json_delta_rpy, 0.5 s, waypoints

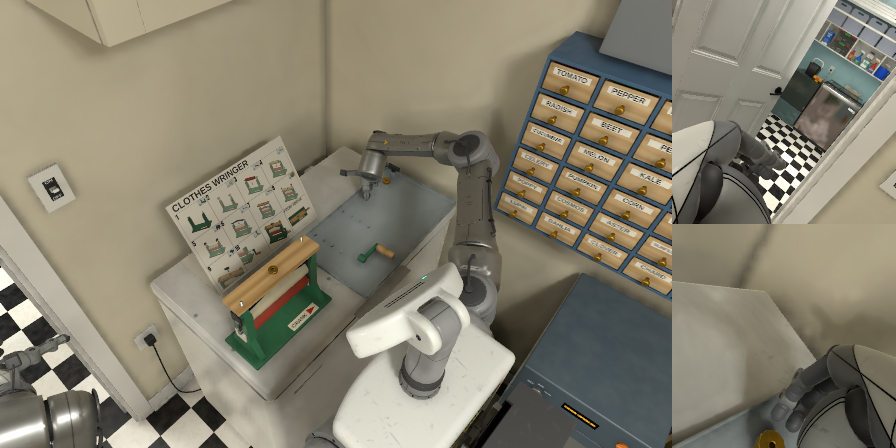R 665 -585 36, 0 0 -100, 57 -82 0, 34, tips 15 26 134, 26 76 135, 7 76 135, -11 43 72. L 605 420 376, 62 -65 -44, -69 -72 7, 104, tips 9 10 133, 25 -112 135, 6 -113 135, -11 -113 131. Base. Camera -74 335 1124, 47 -49 -73, -71 -70 1

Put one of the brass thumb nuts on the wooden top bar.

{"right": {"position": {"x": 0.5, "y": 0.4, "z": -14.7}, "grip": 0.31, "thumb": {"thumb_x": 0.9, "thumb_y": 2.5, "thumb_z": 0.1}, "index": {"index_x": 0.0, "index_y": -0.9, "index_z": 0.0}, "middle": {"middle_x": 0.0, "middle_y": -0.9, "middle_z": 0.0}, "ring": {"ring_x": 0.0, "ring_y": 0.0, "ring_z": 0.5}}, "left": {"position": {"x": 0.2, "y": -0.1, "z": 0.0}, "middle": {"middle_x": 0.0, "middle_y": 0.1, "middle_z": 0.0}}, "base": {"forward": 0.1, "left": -0.1, "turn_left": 0.0}}
